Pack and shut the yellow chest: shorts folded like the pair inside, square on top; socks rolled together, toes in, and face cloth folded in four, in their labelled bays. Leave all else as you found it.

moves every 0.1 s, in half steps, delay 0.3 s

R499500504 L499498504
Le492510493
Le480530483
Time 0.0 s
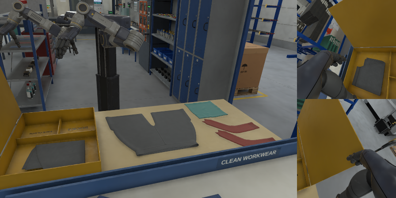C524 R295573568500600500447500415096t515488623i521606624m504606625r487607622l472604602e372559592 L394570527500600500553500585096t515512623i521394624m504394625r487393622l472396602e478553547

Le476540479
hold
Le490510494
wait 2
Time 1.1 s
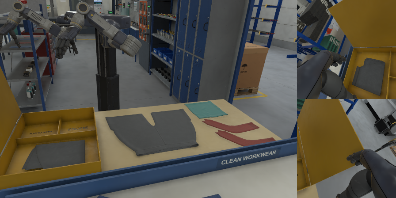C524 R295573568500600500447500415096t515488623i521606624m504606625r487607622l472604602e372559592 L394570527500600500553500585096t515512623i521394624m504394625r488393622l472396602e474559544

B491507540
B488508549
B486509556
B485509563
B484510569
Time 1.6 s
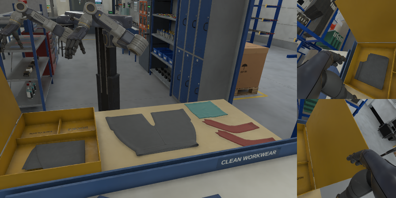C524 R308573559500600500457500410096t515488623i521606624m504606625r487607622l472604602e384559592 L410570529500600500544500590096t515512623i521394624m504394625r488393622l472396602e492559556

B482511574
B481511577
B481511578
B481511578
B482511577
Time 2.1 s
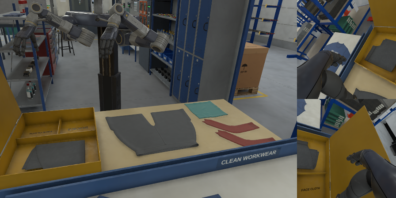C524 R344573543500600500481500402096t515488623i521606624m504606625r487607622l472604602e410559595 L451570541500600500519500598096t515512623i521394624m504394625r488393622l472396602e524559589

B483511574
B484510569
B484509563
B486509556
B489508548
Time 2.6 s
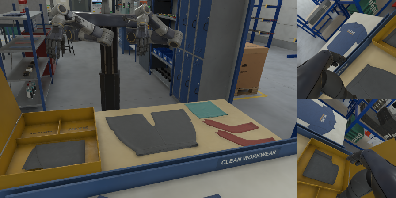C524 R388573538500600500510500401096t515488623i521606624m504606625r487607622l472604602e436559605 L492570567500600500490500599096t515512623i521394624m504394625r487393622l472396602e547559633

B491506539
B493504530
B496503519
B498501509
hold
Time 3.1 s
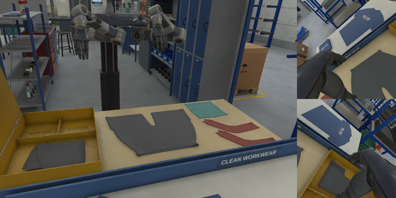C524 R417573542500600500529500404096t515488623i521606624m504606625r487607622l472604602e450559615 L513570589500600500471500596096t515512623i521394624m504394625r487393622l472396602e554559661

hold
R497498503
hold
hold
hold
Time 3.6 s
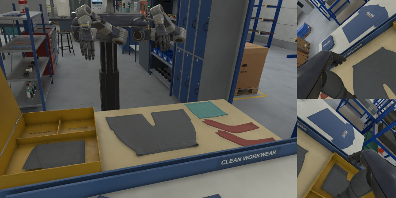C524 R420573542500600500531500405096t515488623i521606624m504606625r487607622l472604602e451559617 L515570591500600500469500595096t515512623i521394624m504394625r488393622l472396602e554559664

hold
hold
hold
B501501505
B503503515
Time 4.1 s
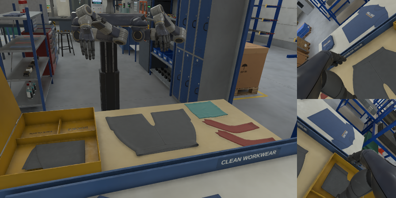C524 R420573542500600500531500405096t515488623i521606624m504606625r487607622l472604602e451559617 L515570592500600500469500595096t515512623i521394624m504394625r487393622l472396602e554559664

B506506528
B509509540
B511511551
B513513559
B514514566
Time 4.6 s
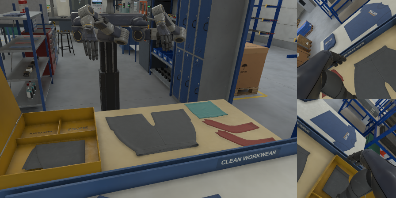C524 R430573541500600500537500407096t515488623i521606624m504606625r487607622l472604602e459559617 L521569596500600500463500593096t515512623i521394624m504394625r488393622l472396602e558559673

B515515572
B516516575
B516517575
B515516573
B514515570
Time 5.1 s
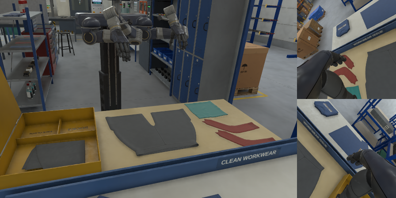C524 R474573542500600500559500419096t515488623i521606624m504606625r487607622l472604602e483559624 L549570618500600500442500581096t515512623i521394624m504394625r487393622l472396602e565559703

B513514564
B512512556
B510510547
B508508537
B505505524
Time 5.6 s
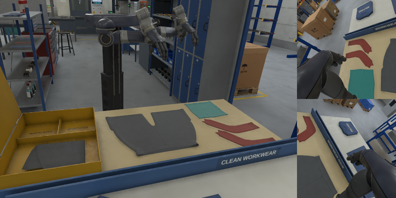C524 R519573556499600500578500437096t515488623i521606624m504606625r487607622l472604602e505559637 L571570650499600500422500563096t515512623i521394624m504394625r487393622l472396602e564559734

B503502511
hold
hold
hold
hold
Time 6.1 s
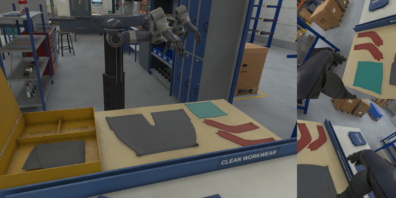C524 R535573565499600500584500445096t515488623i521606624m504606625r487607622l472604602e512559642 L577570663500600500416500555096t515512623i521394624m504394625r487393622l472396602e563559743

hold
R504508495500498500500t500505501i500495501m500494500r500494500l500496502 L497508497500508500500t500495501i500505501m500506500r500506500l500504502e494496510
R505518488500496500500t500512501i500488501m500488500r500488500l500491505 L494518492500516500500t500489501i500512501m500512500r500512500l500509505e489498519
R506522484500494500500t500512501i500486501m500488500r500488500l500493504 L492522488500520500500t500488501i500514501m500512500r500512500l500507504e493512515
R509522484500492500500t500512500i500489500m500488500r500488500l501494503 L491524486500522500500t500487500i500511500m500512500r500512500l501506503
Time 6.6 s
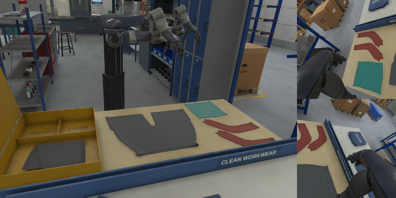C524 R534573564500600500584500446096t515488623i521605624m504606625r487606622l472604602e512559641 L577570662500600500417500556096t515512623i521395624m504394625r488393622l472396602e562559744

R510526482500492500500t500512500i500489500m500488500r500488500l501490503 L492526488500524500500t500488500i500511500m500512500r500512500l501510503
R512528484501492498500t500512500i500489500m500488500r500488500l500489502 L494526489498526499500t500488500i500511500m500512500r500512500l500511502
R514528483501494498500t500505500i500498500m500499500r500495500 L494528489498526499500t500495500i500502500m500501500r500506500
R513528482498492499500t501518498i500492499m500496499r500496500l500495500 L492530488500526500500t501482498i500508499m500504499r500504500l500505500
R513530482498492499500t500499500i500499500m500499500 L492532485500528500500t500501500i500501500m500501500
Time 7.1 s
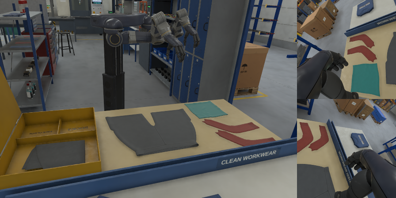C524 R538580560499600500587501451063t515508624i521585626m504586625r488586622l473589609e513561638 L576577659500600500430500572062t515492624i521415626m504414625r488414622l473411609e561566746

R514532481500492500500t501513498i500490499m500493499 L492534485500530500500t501487498i500510499m500507499
R516532479500490500500t499495500i500501500m500498500 L492534485500532500500t499505500i500499500m500502500
R517534478500490500500 L492536485500532500500e497530495
R517536478500490497500e504506477 L492536485500532500500t499507501
R517536478500490497500 L492536485500532500500
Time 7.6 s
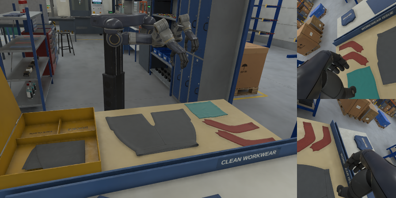C524 R543589555499600500591501458041t516521624i521575625m504579625r488580622l473582609e514565633 L575586656500600500452500588041t516479624i521425625m504421625r488420622l473418609e560576745

R518534479500490500500 L490538484500534500500
R517538478500490500500 L490540484498534499500
R517538478498490499500 L492540482498536499500
R517538478498490499500 L492538482500536500500
R518538476500490500500 L490538484501536498500
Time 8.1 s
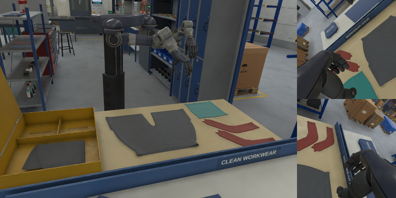C524 R549599549499600500595501467050t515515624i521579625m504580625r488580622l473582609e515568626 L574597652500600500482500598050t515486624i521421625m504421625r488420622l473418609e559585743

R520538477500488500500 L490540484501534498500e504514480
R518538479500488500500 L492540485500534500500e504512480
R517536478500490497500 L492538485500534500500
R517536478500490497500 L492538485500534500500
R517536478500490500500 L492538485500534500500
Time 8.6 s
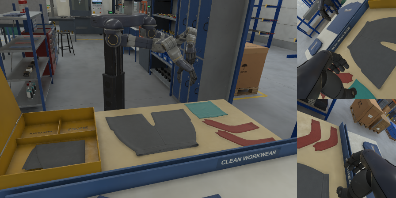C524 R555610543499600500597501478050t515515624i521579625m504580625r488580622l473582609e515572618 L572608647500600500516500599050t515486624i521421625m504421625r488420622l473418609e559591738

R518534479500490500500e496506465 L492536485500534500500
R518534479498490499500e496504465 L492536485500532500500
R517532480498492499500 L492534485498532499500
R514532481498492499500 L493532486498530499500
R513530482501490498500 L493532486500528500500
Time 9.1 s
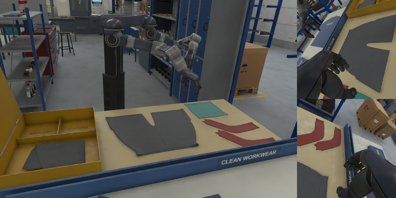C524 R561620537500600500599501487050t515515624i521579625m504580625r488580622l473582609e514575609 L571619643500600500547500588050t515486624i521421625m504421625r488420622l473418609e561594731

R513528482501492498500 L492532488500528500500
R514528483498492499500 L492530488500526500500e511496472
R513526485498492499500 L494528489500524500500
R512524486500494500500 L495526490501524498500
R511522488500494500500 L495524490500522500500
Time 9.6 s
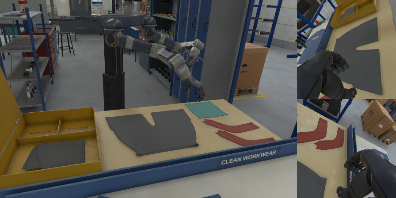C524 R565629531500600500600500496050t515515624i521579625m504580625r488580622l473582609e512578599 L569629639500600500570500572050t515486624i521421625m504421625r488420622l473418609e563596724

R509520487498494499500 L495522490500520500500
R508518488498494499500 L494518492500518500500
R502510494 L495510496
L497502500498504499500
R497498503
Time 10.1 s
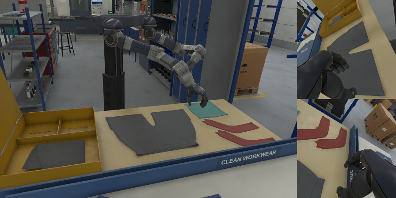C524 R569636527500600500600500502050t515515624i521579625m504580625r488580622l473582609e509579591 L568636636500600500583500555050t515486624i521421625m504421625r488420622l473418609e564596717

hold
hold
hold
R496498502 L496498499
R493498502
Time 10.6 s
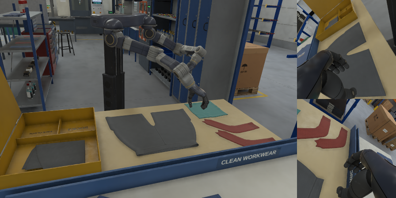C524 R570636527500600500600500503050t515515624i521579625m504580625r488580622l473582609e508579590 L568637636500600500585500552050t515486624i521421625m504421625r488420622l473418609e564596716

hold
hold
hold
hold
R497500500 L497502500
R496510502e498508493 L497510500e503508497
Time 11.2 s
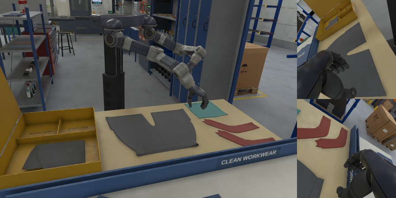C524 R569637527500600500600500503050t515515624i521579625m504580625r488580622l473582609e508580591 L568636636500600500585500553050t515486624i521421625m504421625r488420622l473418609e564596716

R496524502e500522494 L496524502e503522497
R499536502e498536493 L499536502e503534497
R499544502e497542492 L499546502e500542494
R496548502e495544493 L497548500e500544494
R496542502e497542495 L497542500e501540496
R496538502e498540493 L497538500e502538494
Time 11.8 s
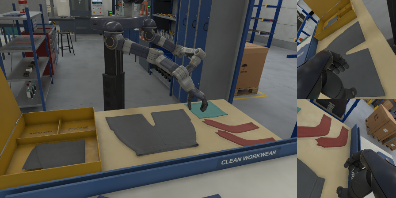C524 R570643527500600500600500503050t515515624i521579625m504580625r488580622l473582609e508587590 L568643636500600500585500553050t515486624i521421625m504421625r488420622l473418609e564603717

R497536503e498538493 L499538502e501538496
R499534502e498536493 L499536502e501536496
R499536502e498538493 L497536500e501536496
R497534500e498538493 L497534500e502536494
R496534502e498538493 L497534500e501538496
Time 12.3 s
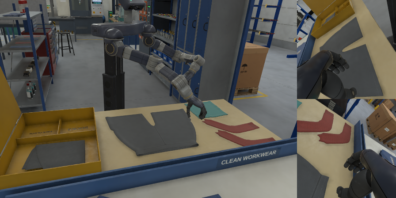C524 R569655527500600500600500503050t515515624i521579625m504580625r488580622l473582609e508598591 L568655636500600500585500552050t515486624i521421625m504421625r488420622l473418609e564614716

R496534502e498536493 L497534500e501536496
R497534503e498536493 L496534502e501534496
R499534502e498534493 L497534503e503534497
R497534500e498536493 L499536502e503536497
R497532500e500538494 L497532500e502536494
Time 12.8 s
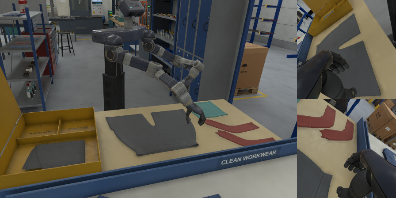C524 R569665527500600500600500503050t515515624i521579625m504580625r488580622l473582609e508608591 L568665636500600500585500553050t515486624i521421625m504421625r488420622l473418609e564625716

R496526502e500534497 L497524500e504532495
R497512503e500520497 L497512500e504518495
hold
hold
hold
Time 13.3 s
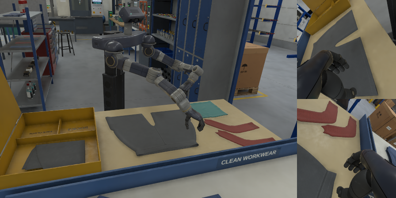C524 R569674527500600500600500503050t515515624i521579625m504580625r488580622l473582609e509617591 L568674636500600500585500553050t515486624i521421625m504421625r488420622l473418609e564633717

hold
R497504500 L499504502
R496520502 L499520502
R495538503 L499538502
R495552506 L497550500
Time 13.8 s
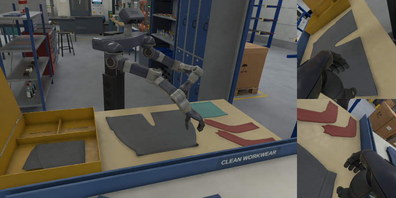C524 R570674527500600500600500503050t515515624i521579625m504580625r488580622l473582609e508617591 L568674636500600500585500553050t515486624i521421625m504421625r488420622l473418609e564633717

R495558506 L496558502
R495562506 L496562502
R495560506 L496562502501498498500e491518492
R495552506 L497554500e494512492
R495544506 L499544502500500500500
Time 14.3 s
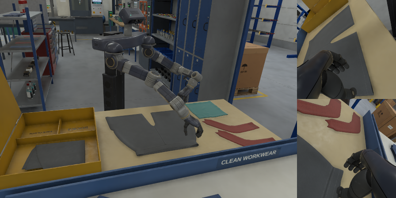C524 R569688528500600500600500503050t515515624i521579625m504580625r488580622l473582609e506623590 L568688636500600500585500553050t515486624i521421625m504421625r488420622l473418609e561639716

R496526505 L497524503
hold
hold
hold
hold
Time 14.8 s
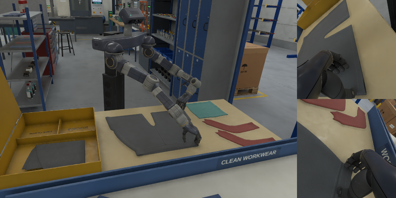C524 R568698529500600500600500503050t515515624i521579625m504580625r488580622l473582609e504627588 L568698636500600500585500553050t515486624i521421625m504421625r488420622l473418609e559642715

R497498500 L498500499
R497500500 L498502499
R497502500 L497504500
R496504502 L497504503
R497506503 L499506502
R497506503 L499506502
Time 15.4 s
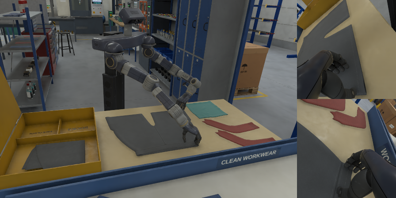C524 R568698529500600500600500503050t515515624i521579625m504580625r488580622l473582609e503627588 L567698636500600500585500553050t515486624i521421625m504421625r488420622l473418609e559642715

R497504503 L497504500
R497504500
R497504500 L497500500
R496506502 L499502502
R497506503 L499502502
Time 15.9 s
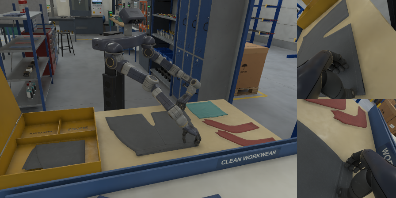C524 R568700529500600500600500503050t515515624i521579625m504580625r488580622l473582609e503628587 L567700636500600500585500553050t515486624i521421625m504421625r488420622l473418609e558643715

R496506502t500500501m500500501
R496506502502500501500 L498502499
L498504499
hold
Rt501499500
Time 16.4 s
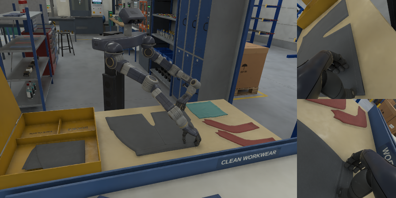C524 R568701529500600500600500503050t515515625i521579625m504579625r488580622l473582609e502628586 L567700636500600500585500553050t515486624i521421625m504421625r488420622l473418609e558643715

L499502502
Lm500500501
hold
Ri500501501
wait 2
L500504500
hold
Rm500501501
Rt501500499i500499499r500497500l500497500 Lr500503500l500503500
R495506503t501507499i500495499m500498499r500493500l500493500 L497504500t501491499i500504500m500502500r500506500l500506500
R493506502t501515498i500491499m500496499 L496504499t501481497i500510499m500505499
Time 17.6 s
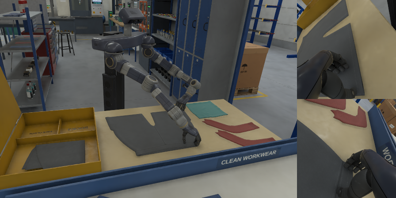C524 R568701529500600500600500503050t515514625i521579626m504579625r488580622l473582609e502628586 L567701636500600500585501553050t515486624i521421625m504421625r488420622l473418609e558643715

R490506502t502527494i500485497m500492498r500496500l500496500 L494504498t503468492i500517497m500509498r500504500l500504500
R490506502t503537488i499479495m500489498r500497500l500497500 L494504498t503466487i499521495m500512497r500505500l500505500
Rt502526491m500490499r500495500l500495500 L496504499t502479492i500515496m500510498r500507500l500507500
R492502501t500508498i500491499m500494500r500493500l500493500 L496502499t500495499i500508499m500506500r500507500l500506500
R489504501t499496503i500496501m500497501r500492500l500492500 L493502499t500504503i500504500m500502501r500503500l500502500
